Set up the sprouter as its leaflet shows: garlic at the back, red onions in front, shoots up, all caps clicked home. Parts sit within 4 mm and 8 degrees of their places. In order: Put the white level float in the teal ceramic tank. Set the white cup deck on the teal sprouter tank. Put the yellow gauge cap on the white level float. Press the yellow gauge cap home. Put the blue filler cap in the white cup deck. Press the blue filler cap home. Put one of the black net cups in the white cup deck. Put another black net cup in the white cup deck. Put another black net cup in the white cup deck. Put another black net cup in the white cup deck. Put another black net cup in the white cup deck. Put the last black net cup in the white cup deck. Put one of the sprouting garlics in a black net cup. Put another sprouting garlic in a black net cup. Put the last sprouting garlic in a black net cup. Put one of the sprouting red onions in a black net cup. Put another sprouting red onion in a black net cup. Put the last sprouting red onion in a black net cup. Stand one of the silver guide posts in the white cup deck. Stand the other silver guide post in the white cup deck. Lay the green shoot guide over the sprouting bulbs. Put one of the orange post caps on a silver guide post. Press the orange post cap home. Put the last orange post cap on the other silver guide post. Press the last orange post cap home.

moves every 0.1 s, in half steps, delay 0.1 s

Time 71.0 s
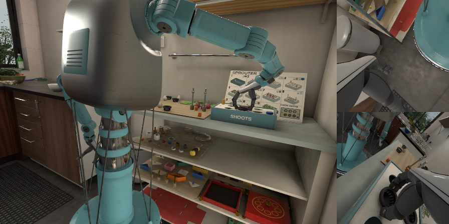C513 R599542470501600501415500553052t515513624i524579625m506580625e573474413 L381641496453583469448446434096t515512623i521394624m504394625e368519489

Ri499504500m500503500
R500494500
R500472500i500503501
R481458508500502500500t500498500i500503500m500503500
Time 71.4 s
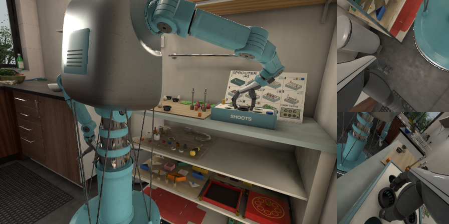C513 R599541470501600501415500553058t515510624i523583625m506583625e573474413 L381641496453583469448446434096t515512623i521394624m504394625e368519489

R449460522500506500500i501501500m500502500e505474460
R421474534500508500500t500499500
R404490540500510502500
R397502543500512502500
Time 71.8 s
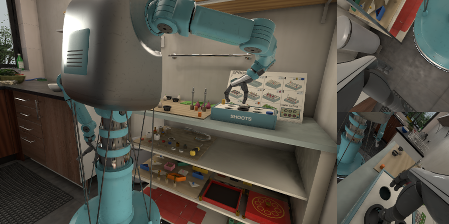C513 R588534475501600500417501556062t515508624i524585625m506585625e574469406 L381640496453583469448446434096t515512623i521394624m504394625e368519489

R395504544500512502500t500501500
R395504544500510502500
R397504545500510502500e500502510
R397506545500510502500e501504522
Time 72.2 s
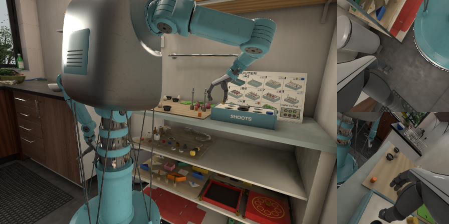C513 R566534484501600500422501563061t515509624i524585625m506585625e574470403 L381640496453583469448446434096t515512623i521394624m504394625e368519489

R395504546502510502500e501504524
R395504544502510502500
R397504543500510500500
R397504543500512500500
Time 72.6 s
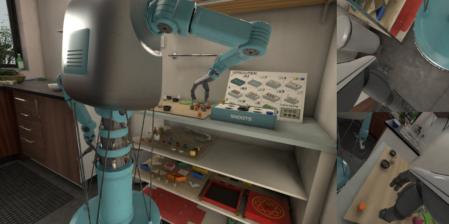C513 R544536493501600500427500568061t515509624i524585625m506585625e574471409 L381640496453583469448446434096t515512623i521394624m504394625e368519489

R395504544500512502500
R395504544500510502500
R397504543500510502500
R401504543500510502500
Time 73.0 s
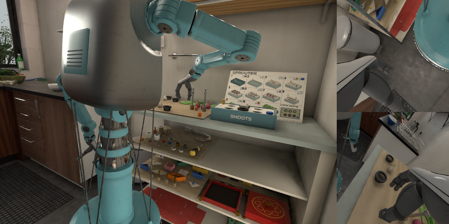C513 R522536503501600500432500574061t515509624i524585625m506585625e572476422 L381640496453583469448446434096t515512623i521394624m504394625e368519489

R406504539500510500500e473524572
R423502532500510500500e473520561
R444500525e479516544
R466502514
